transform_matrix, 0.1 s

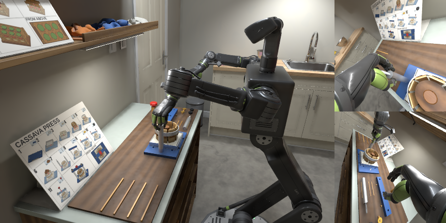R 392 -332 243, 17 22 -96, 56 78 27, 40, tips 15 19 124, 23 75 125, 7 75 125, -10 40 66, -21 40 59. L 466 104 170, 0 0 -100, -57 -82 0, 21, tips 15 -25 124, 24 -60 126, 6 -62 125, -10 -40 66, -21 -39 59. Base. Camera 161 1078 699, 25 -88 -40, -96 -27 0
right matrix: -0.811 0.560 0.168 0.392 0.585 0.782 0.216 -0.332 -0.011 0.273 -0.962 0.243; gripper: 0.040; thumb: 0.015 0.019 0.124; index: 0.023 0.075 0.125; middle: 0.007 0.075 0.125; ring: -0.010 0.040 0.066; little: -0.021 0.040 0.059
left matrix: 0.820 -0.573 -0.003 0.466 -0.573 -0.820 0.001 0.104 -0.003 0.001 -1.000 0.170; gripper: 0.021; thumb: 0.015 -0.025 0.124; index: 0.024 -0.060 0.126; middle: 0.006 -0.062 0.125; ring: -0.010 -0.040 0.066; little: -0.021 -0.039 0.059
base: 0.000 0.000 0.000

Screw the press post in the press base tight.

right matrix: -0.811 0.560 0.168 0.392 0.585 0.782 0.217 -0.332 -0.010 0.274 -0.962 0.242; little: -0.021 0.039 0.059
left matrix: 0.780 -0.625 -0.004 0.466 -0.625 -0.780 0.002 0.104 -0.004 0.001 -1.000 0.170; gripper: 0.003; thumb: 0.016 -0.036 0.122; index: 0.023 -0.056 0.124; middle: 0.006 -0.058 0.123; ring: -0.010 -0.040 0.063; little: -0.021 -0.039 0.058
